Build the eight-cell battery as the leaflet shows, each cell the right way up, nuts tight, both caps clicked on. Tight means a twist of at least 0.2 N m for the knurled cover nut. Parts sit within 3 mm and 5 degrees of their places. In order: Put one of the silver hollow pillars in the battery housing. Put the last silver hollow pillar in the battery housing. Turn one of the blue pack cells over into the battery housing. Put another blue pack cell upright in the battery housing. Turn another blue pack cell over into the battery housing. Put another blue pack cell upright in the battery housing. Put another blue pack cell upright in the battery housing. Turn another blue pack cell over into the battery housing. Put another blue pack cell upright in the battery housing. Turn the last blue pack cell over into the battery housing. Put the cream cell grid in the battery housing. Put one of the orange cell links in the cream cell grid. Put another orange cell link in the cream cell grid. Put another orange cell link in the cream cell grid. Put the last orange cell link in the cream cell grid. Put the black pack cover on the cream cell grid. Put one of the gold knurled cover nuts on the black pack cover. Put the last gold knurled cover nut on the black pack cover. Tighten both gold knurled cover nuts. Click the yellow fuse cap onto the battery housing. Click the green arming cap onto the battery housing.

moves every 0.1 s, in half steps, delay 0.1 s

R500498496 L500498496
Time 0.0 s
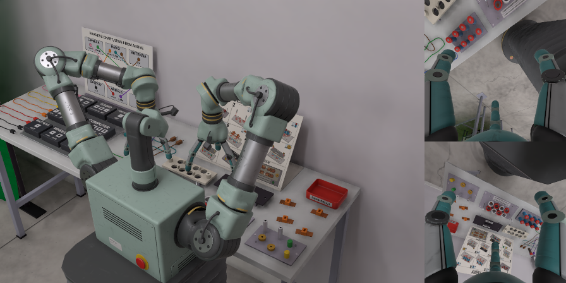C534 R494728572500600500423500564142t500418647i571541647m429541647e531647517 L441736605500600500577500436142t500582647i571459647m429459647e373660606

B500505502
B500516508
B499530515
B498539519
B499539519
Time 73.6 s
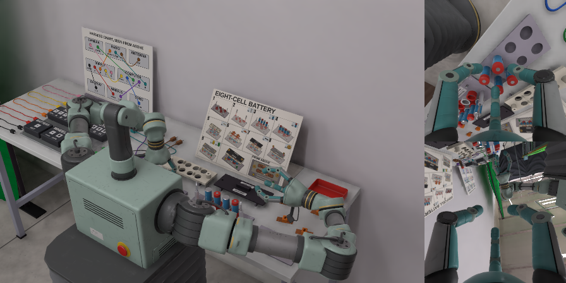C534 R534758584419500559458429443051t500467647i529516646m471517647e569740481 L442792634501600499438501578051t500534646i529483646m471483646e373727650

hold
hold
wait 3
L500498500
L502498500
hold
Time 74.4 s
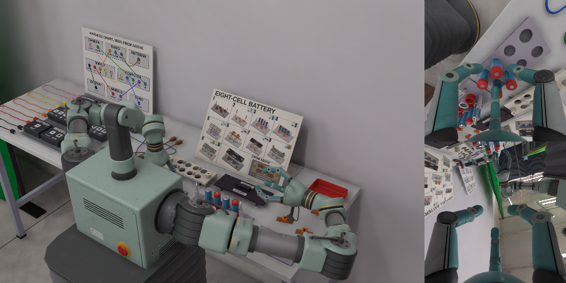C534 R534758584419500559458429443051t500467647i529516646m471517647e569740481 L441793634500600499438501578051t500534646i529483646m471483646e372728650

L500498498
hold
hold
L498510500t500496500i496502500m504502500
L498522500
L498532500500500502500
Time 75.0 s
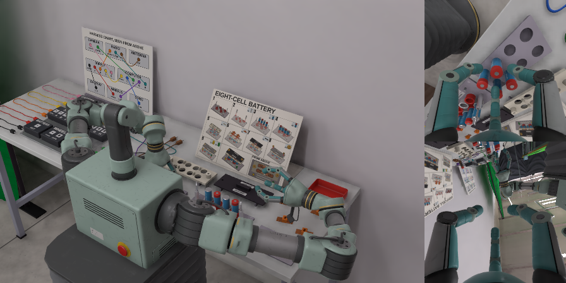C534 R534758584419500559458429443051t500467647i529516646m471517647e569740481 L441794634500600500438501578048t500532646i528484646m472484646e373728650

L498532500t500496500i496502500m503502500
L498522500i497502500m503502500
Lt500496500i497502500m503502500
Lt500496500i497502500m503502500
Li497502500m503502500
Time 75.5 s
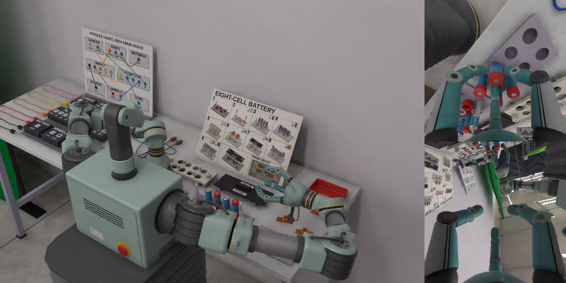C534 R534758584419500559458429443051t500467647i529516646m471517647e569740481 L441799634499600499438500578037t500526646i523487646m477487646e373731650

Lt500496500i497502500m503502500
Li497502500m504502500
Lt500496500i497502500
Lt500496500i496502500m504502500
Lm504502500
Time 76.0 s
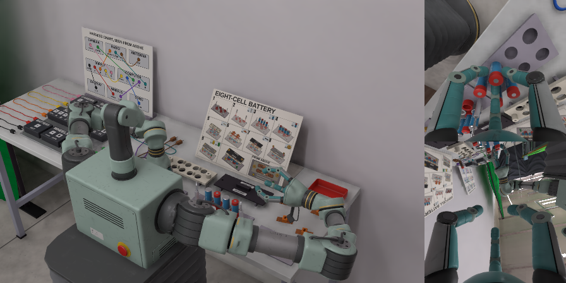C534 R534758584419500559458429443051t500467647i529516646m471517647e569740481 L441799634499600499438500578027t500521646i519489646m481489646e373731650

Lt500501500i496502500m499500500
L498486498i496502500
L498472498i496502500
L500444498t500498500i498502499m504502499
L502418498500504500500t500491497i491505495m511506495e504448504
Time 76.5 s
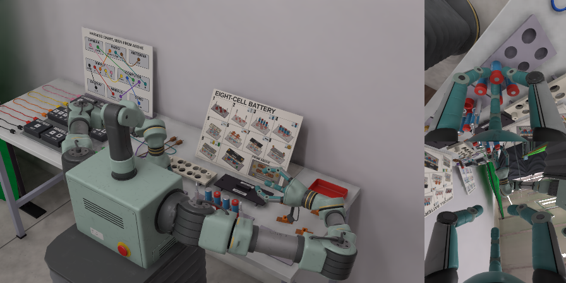C534 R534758584419500559458429443051t500467647i529516646m471517647e569740481 L441797634499600499438500578024t500522646i514492647m481489646e373730650

L511392493500512500500t500488495i487507492m516509492
L526382487500520500500t500488495i486508492m515509492
L551392475500530500500t500502503i504498504m496498504
L576412464500540500500t500504505i504497506m495497506
L591440458500542500500t500502504m497497505
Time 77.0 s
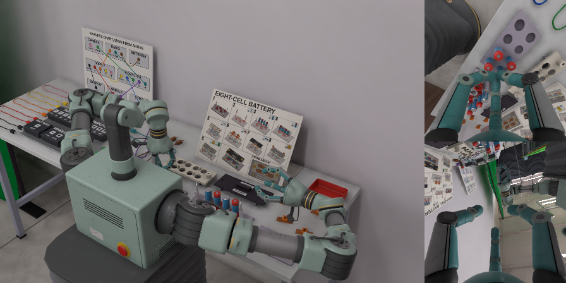C534 R534758584419500559458429443051t500467647i529516646m471517647e569741481 L447777632500600500447500585004t500513645i507497643m491496643e377718651

L568466467500532500500t500497501i499500502m501500502
L536484480t500494500i496502500m504502500
Lt500494500i495503500m505502500
Lt500494500i495503500m505503500
Lt500495500m505503500
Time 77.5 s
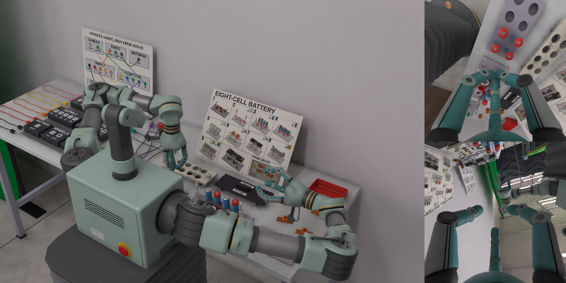C534 R535758584419500559458429443051t500467647i529516646m471517647e569741481 L457771627499600500463500593001t500509647i506496647m491495647e391713652

Lt500496498i495503497m504502498
Lt500494497i493505496m507504496
Li493504496
Lt500494497i493504496
L492492501t500499498i498502497m502501498
L485486504t500512500i510495499m491495500
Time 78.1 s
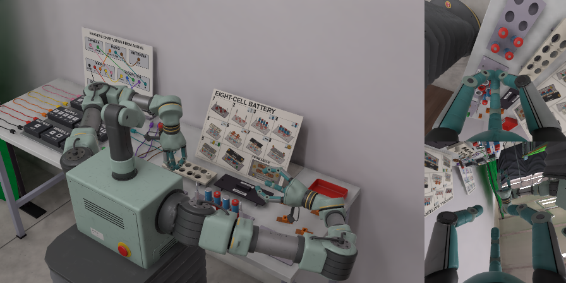C534 R535758584419500559458429443051t500467647i529516646m471517647e569741481 L457771627500600500463500593000t500507647i506496648m493496647e391713652

L464492514500498500500t500522500i521489500m481489500
L441508526500496500500t500520500i522487500m479488500
L424530534t500516500
L422548536500496498500
L437552527
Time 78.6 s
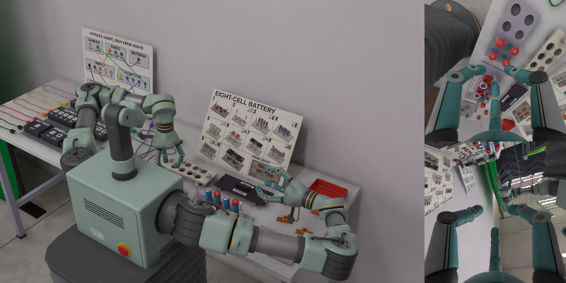C534 R535758584419500559458429443051t500467647i529516646m471517647e569741481 L450772630500600500461500592043t500529647i526485647m474485647e383714651

L458546518500498500500
L477530508
L490516501
hold
hold
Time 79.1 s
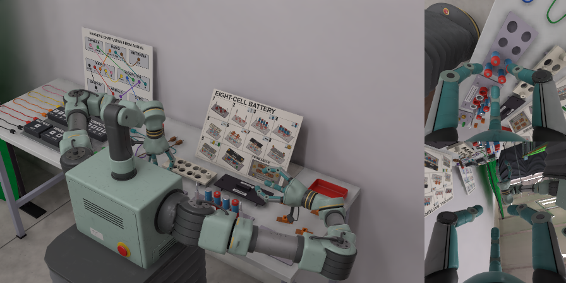C534 R534758584419500559458429443051t500467647i529516646m471517647e569741481 L442780634500600500460500592050t500533647i529483647m471484647e373719650

hold
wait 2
L498496500500496500500
L500496500500490500500
L498510500500480500500
L498526500500470500500
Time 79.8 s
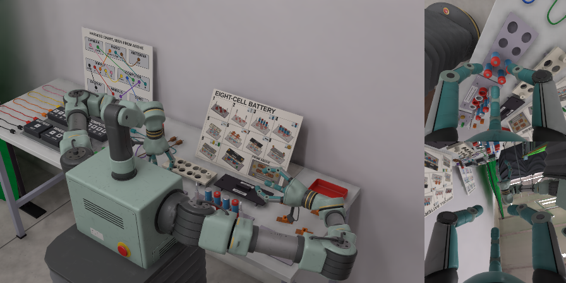C534 R534758584419500559458429443051t500467647i529516646m471517647e569741481 L441780634500600500458500591051t500533647i529483647m471484647e373719650

L498548498500464500500
L498562500500464498500
L498560498500474498500
L496548500500484500500
L498528498
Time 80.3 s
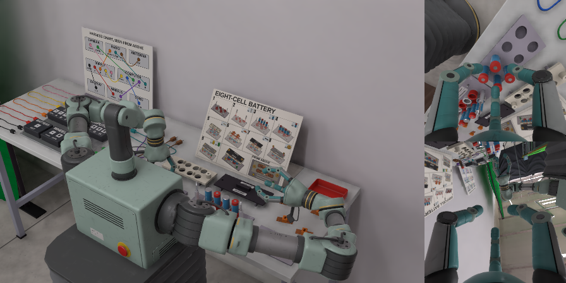C534 R534758584419500559458429443051t500467647i529516646m471517647e569741481 L442791635500600499439501579051t500533647i529483647m471484647e373727650

hold
L498504498
hold
hold
hold
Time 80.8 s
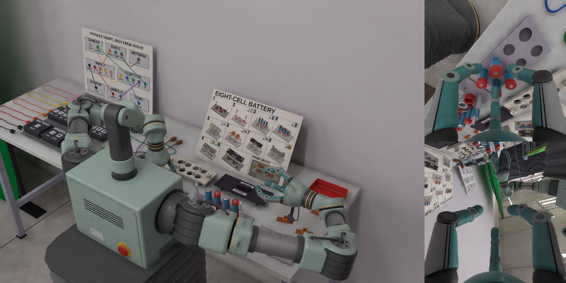C534 R534758584419500559458429443051t500467647i529516646m471517647e569741481 L441794634500600499437500578051t500533647i529483647m471484647e373728650

hold
L498508498t500494500i496502500m504502500
L498520498i495503500
L498530498502500498500t500494499m505502500
L498532498t500494499i495503500m505502500
L498522498t500494500i495503500m504503500
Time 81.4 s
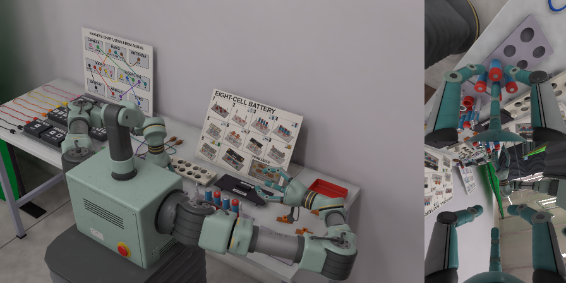C534 R534758584419500559458429443051t500467647i529516646m471517647e569741481 L441798634500600500437500578039t500526647i524486647m476486647e373731650

Lt500495500m504503500
Lt500495500i495503500m504503500
Lt500495500i495503500m505502500
Lt500495500i495503500m505502500
Lt500495500i495503500m505503500
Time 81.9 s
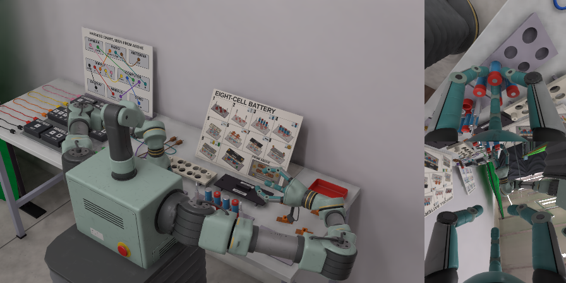C534 R534758584419500559458429443051t500467647i529516646m471517647e569741481 L442799634500600500437500578024t500518647i517490647m482489647e373732650

Lt500499499i498501499m501501499
Lt500493496i491505495m508505495
Lt500487493i484510490m516509490
L498496500t500483492i480512488m521512488
L498486500m520511489
L498470500
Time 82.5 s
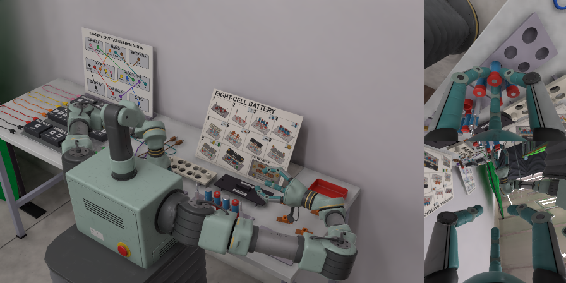C534 R534758584419500559458429443051t500467647i529516646m471517647e569741481 L442799634500600500437500578020t500517646i516491646m483490646e373732650

L498444498i480511488
L500418496500504500500
Re501502508 L511394493500512500500e515434506
L526382487500520500500
L553390476500530500500
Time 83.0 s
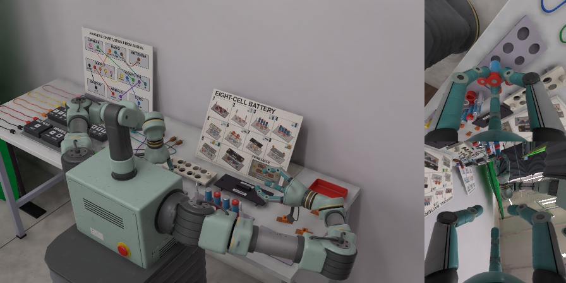C534 R534758584419500559458429443051t500467647i529516646m471517647e569741481 L442788634501600500439500579020t500516646i516491646m484490646e373725650

L576410464500540500500
L600436452500546502500
L612458446500548502500
L621480443500548500500
L621502443500548500500
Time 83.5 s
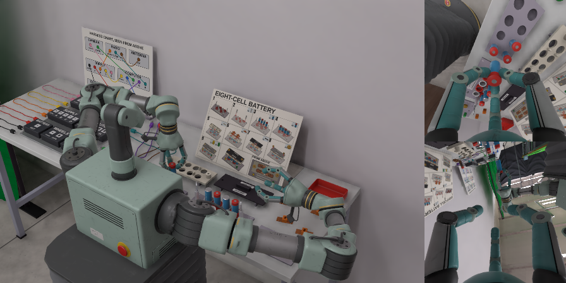C534 R534758584419500559458429443051t500467647i529516646m471517647e569740481 L458771627500600500462500593020t500516646i516491646m484490646e392713652

L610532448500544498500
L593562456500538498500
L564588469500526498500
L534600482
L513588491500506498500
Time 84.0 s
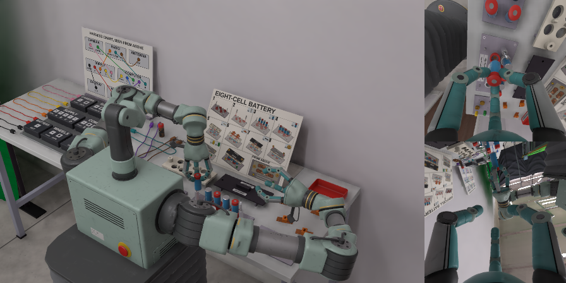C534 R535758584419500559458429443051t500467647i529516646m471517647e569740481 L479779617500600500490500600020t500516646i516491646m484490646e416717649

L502564496
L498534498
hold
hold
hold
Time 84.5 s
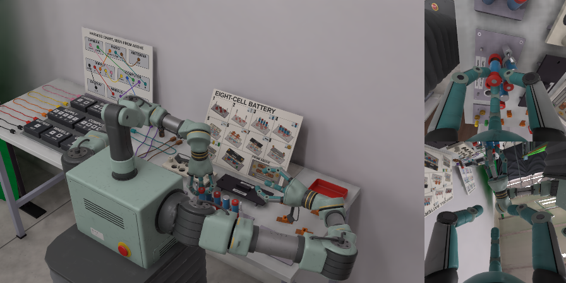C534 R534758584419500559458429443051t500467647i529516646m471517647e569740481 L481792616500600500493500600020t500516646i516491646m484490646e419725649

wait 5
L496498500
hold
hold
L496500502498500500500
L496502504496500502500
L496504504
L496506504496500502500
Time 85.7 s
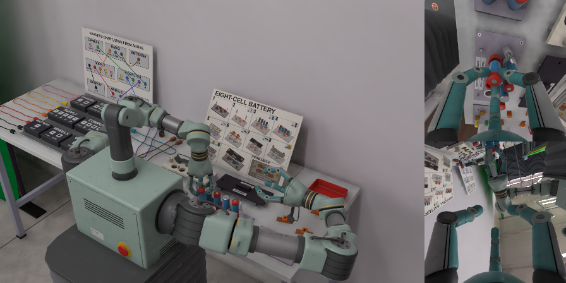C534 R535758584419500559458429443051t500467647i529516646m471517647e569740481 L481792616500600499493501600020t500516646i516491646m484490646e418726649

L496510502
L496512500
L498514500498500500500
L498514500
L498516500i479510488m518511490
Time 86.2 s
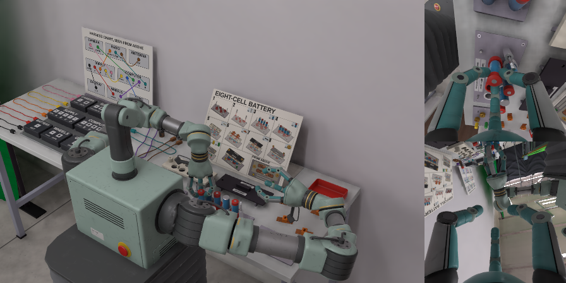C534 R535758584419500559458429443051t500467647i529516646m471517647e569740481 L481795617499600497493503600020t500516646i516491646m484490646e418728649

L496518500
L496516500
L496514500
L498508500
hold
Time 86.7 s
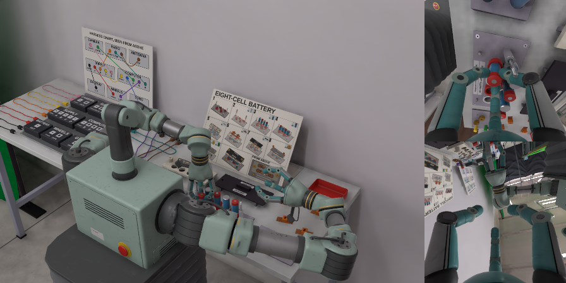C534 R535758584419500559458429443051t500467647i529516646m471517647e569740481 L481798617499600497493503600020t500516646i515490646m483490646e418730649

hold
Lt500489495i484509492m515509493
Lt500496499i494503498m505503498
L496498500t500501500i501500500m499500500
L496496500t500502500i502499500m498499500
L496486500t500503500i503498500m498499500
L498468500t500504500i503498500m497498500
L498436500t500513500i510495500m489494500
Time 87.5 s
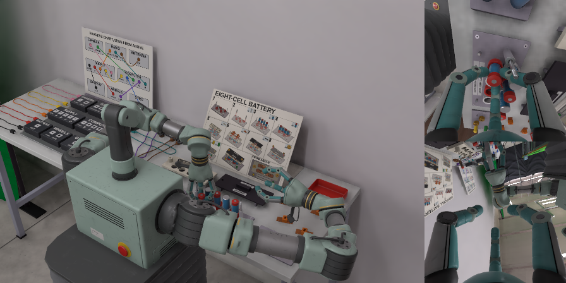C534 R535758584419500559458429443051t500467647i529516646m471517647e569740481 L481798617499600497493503600025t500518646i518489647m481489646e418730649

L496410504500496500500t500514500i510495500m489494500
L483390512502486500500m493496500
L469388523502476500500
L447414541502466500500
L427450559500458500500i501500500
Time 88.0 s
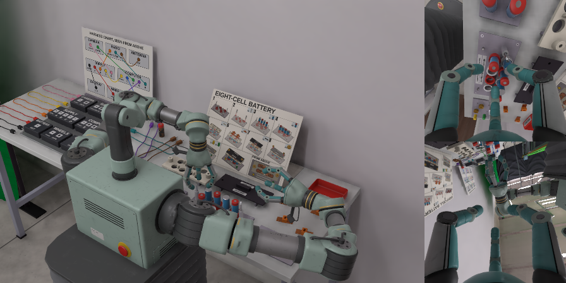C534 R535758584419500559458429443051t500467647i529516646m471517647e569740481 L479782619500600498487502599050t500533646i528483647m471483647e415719650

L410488573502454502500
L399514582502452502500
L396534583502452500500
L397548581502452500500
L408562571502458500500
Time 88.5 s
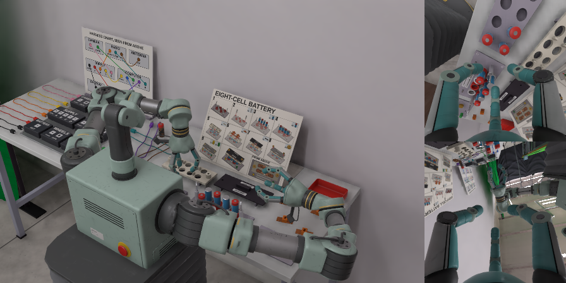C534 R534758584419500559458429443051t500467647i529516646m471517647e569740481 L462778633500600499457501590051t500533646i529483647m471483647e394718652

L423570558502466502500
L450566539502478500500
L474554521
L489532507
hold
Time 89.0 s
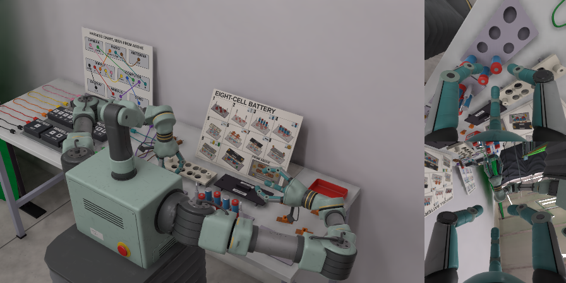C534 R534758584419500559458429443051t500467647i529516646m471517647e569740481 L449791644500600499438501578051t500533646i529483647m471483647e379726651

hold
hold
hold
R487496505 L500510498t500495500i495503500m504502500
R476496514 L500522498e508508501
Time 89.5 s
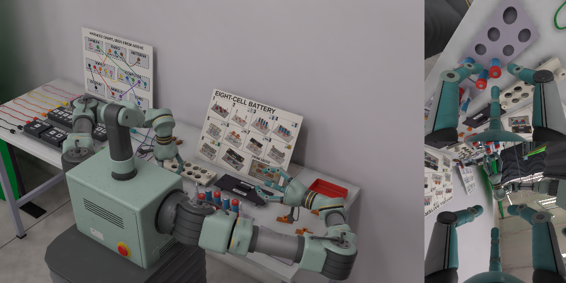C534 R534758584419500559458429443051t500467647i529516646m471517647e569740481 L448793645500600500438500578051t500533646i529483647m471483647e378728651

R452498531 L500532498m504502500
R433498545 L500532498500498500500t500495500i495503500m504502500
R413498559 L500524498i495503500m504502500
R402496568 Lt500496500m504502500
R402496568 L498502500500500500500t500495500i495503500m504503500
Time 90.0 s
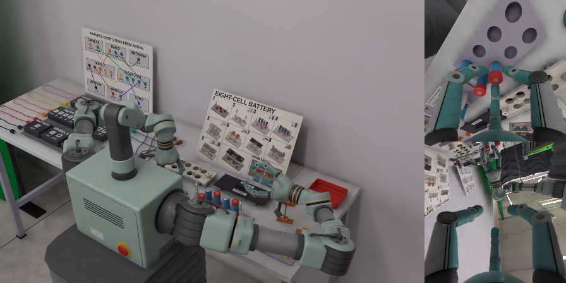C534 R521758593419500559459429443051t500467647i529516646m471517647e569744489 L449800644500600499437500578034t500525646i521488647m477487647e379730651

R409496563 L498498500i495503500m504503500
R428498549 Lt500496500i495503500m504503500
R448498533 Lt500495500i495503500m504502500
R472498517 Li495503500m504502500
Lt500499500i498501499m501500500
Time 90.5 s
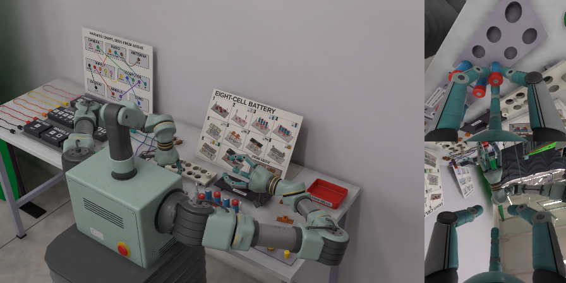C534 R507758603419500559458429443051t500467647i529516646m471517647e569747500 L449800645500600499437500578023t500519647i516491648m482490647e379730651

Lt500495497i491506495m509505496
L498496498t500488494i483510490m516509491
L498486498t500484491i479512486m521512487
L498470498t500485492i480511487m520511488
L500442498500500498500t500488494i483509490m516509491
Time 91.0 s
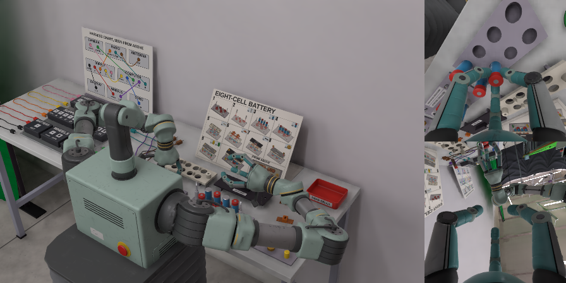C534 R507758604419500559458429443051t500467647i529516646m471517647e569747500 L449798645500600500437500578020t500518646i514492646m483491646e379729651

L500416498496500496500t500490496i487508493m513508493
L504390496490500485500i486509492m515508493
L507376491481500474500t500488495i484510491m517509491
L518382484470500459500t500486493i482510489m519510489
L526398479463500450500t500485493i481511488m519511489
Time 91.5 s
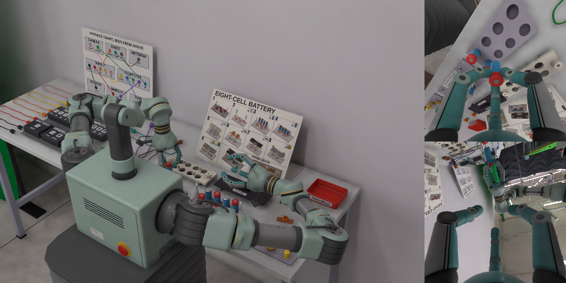C534 R507758604419500559458429443051t500467647i529516646m471517647e569747500 L451778643512599491438515577020t500519646i514492646m483491646e373722650

L537422474458500443500
R498498500 L543440470456500441500t500485493
L550454465456500439500
L554464462456498439500
L557470460457498437500e477562485
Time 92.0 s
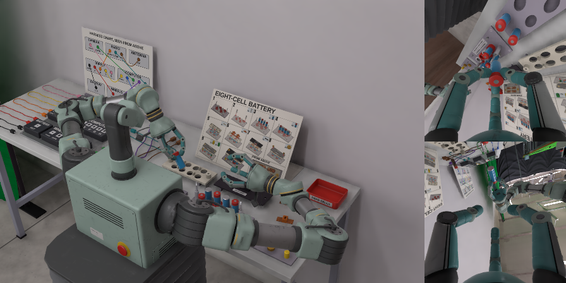C534 R507758604419500559458429443051t500467647i529516646m471517647e569747500 L459766637545582466451555568020t500519646i514492646m483491646e364729648

L561476456457498437500e486572484
L563480455457500437500
L565482453454500439500
L568486451454498439500
L572488449456498441500
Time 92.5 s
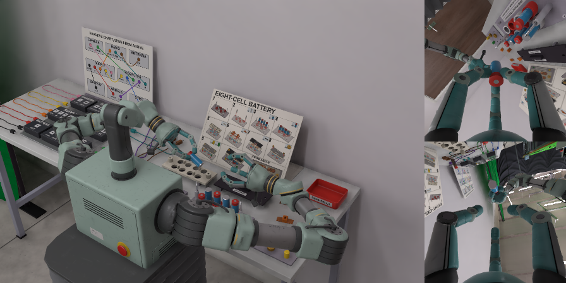C534 R507758604419500559458429443051t500467647i529516646m471517647e569747500 L473760628573542446483588545020t500519646i514492646m483491646e361743645

L576490446460498445500
L578492444467498452500
L568494449477498467500
L550496461
L529496475495500493500
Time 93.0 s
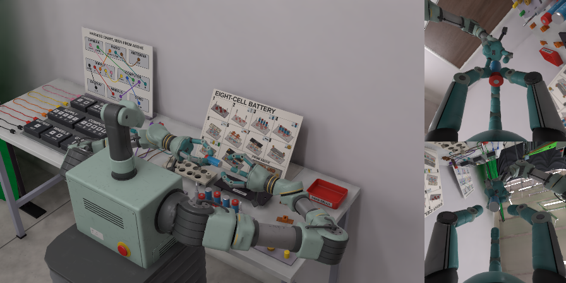C534 R507758604419500559458429443051t500467647i529516646m471517647e569747500 L488758617581502441513597522020t500519646i514492646m483491646e371765639

L511496487
hold
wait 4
R500498498 L500498496
hold
hold
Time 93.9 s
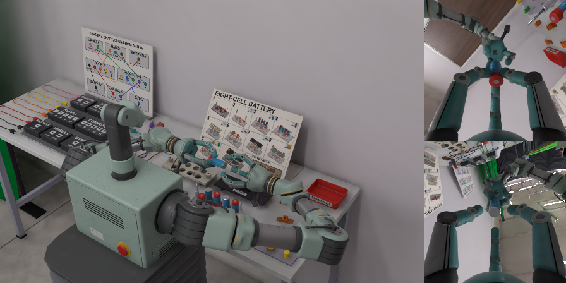C534 R507758604419500559458429443051t500467647i529516646m471517647e569747500 L491758615581500441515597520020t500519646i514492646m483491646e374768639

L498496498
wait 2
R494498501t500505500i496498500m505497500
R487498507
R476498516t500505500
R470498521500502500500t500505500i496498500m505497500
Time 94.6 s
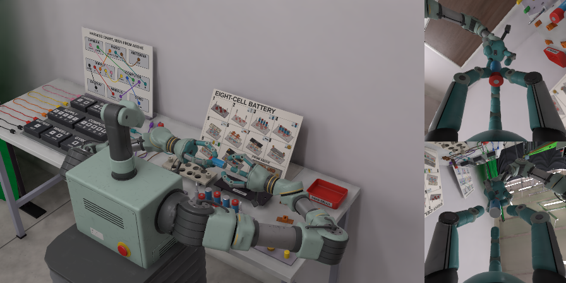C534 R507758604420500559458429443044t500470647i527515646m474515647e569747501 L491758615581500441515597520020t500519646i514492646m483491646e374768639

R470498521t500505500i496498500m505497500
R474498515t500505500m505497500
Rt500505500i496498500m505497500
R492498503t500505500i496498500m505497500
Rt500505500i496498500m505497500
